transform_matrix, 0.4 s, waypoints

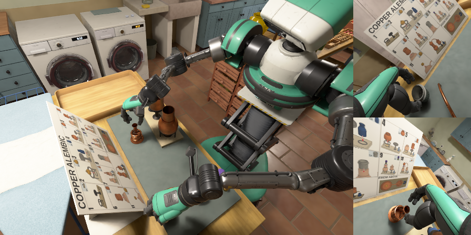R 600 -286 134, 0 0 -100, 50 -86 0, 31, tips 15 24 124, 24 70 125, 6 70 126, -10 40 66, -21 39 60. L 705 43 87, 0 -1 -100, -87 50 0, 54, tips 15 -12 125, 24 -81 125, 6 -81 125, -10 -40 66, -21 -39 59. Camera 818 180 694, -48 -49 -73, -75 66 5
right matrix: 0.864 0.504 0.001 0.600 0.504 -0.864 -0.001 -0.286 0.000 0.001 -1.000 0.134; gripper: 0.031; thumb: 0.015 0.024 0.124; index: 0.024 0.070 0.125; middle: 0.006 0.070 0.126; ring: -0.010 0.040 0.066; little: -0.021 0.039 0.060
left matrix: -0.500 -0.866 -0.003 0.705 -0.866 0.500 -0.010 0.043 0.010 -0.002 -1.000 0.087; gripper: 0.054; thumb: 0.015 -0.012 0.125; index: 0.024 -0.081 0.125; middle: 0.006 -0.081 0.125; ring: -0.010 -0.040 0.066; little: -0.021 -0.039 0.059

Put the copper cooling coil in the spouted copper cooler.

right matrix: 0.864 0.504 0.001 0.600 0.504 -0.864 0.006 -0.285 0.004 -0.005 -1.000 0.104; thumb: 0.015 0.025 0.124; index: 0.024 0.068 0.125; middle: 0.006 0.069 0.126
left middle: 0.006 -0.082 0.125; ring: -0.010 -0.041 0.066
